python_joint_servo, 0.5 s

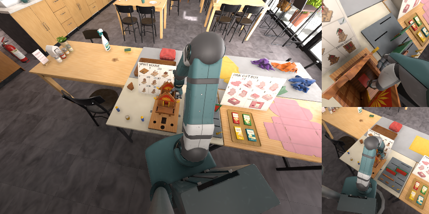R joints 15 29 117 33 95, 497 -87 176, 21 56 -80, -28 -75 -60, 33, tips 15 29 125, 22 76 98, 5 78 105. Torso joints 726. Base. Head -17 58. Camera 6 153 864, 51 -15 -85, -29 -96 0
arm.servo_j([0.270, 0.515, 2.044, 0.583, 1.653])
arm.gripper.move(0.033)
arm.move_thumb(0.015, 0.029, 0.125)
arm.move_index(0.022, 0.076, 0.098)
arm.move_middle(0.005, 0.078, 0.105)
torso.move(0.726)
base.move(0.000, 0.000, 0.000)
head.move(-0.296, 1.012)

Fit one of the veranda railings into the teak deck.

arm.servo_j([0.275, 0.389, 2.028, 0.725, 1.647])
arm.move_thumb(0.015, 0.029, 0.124)
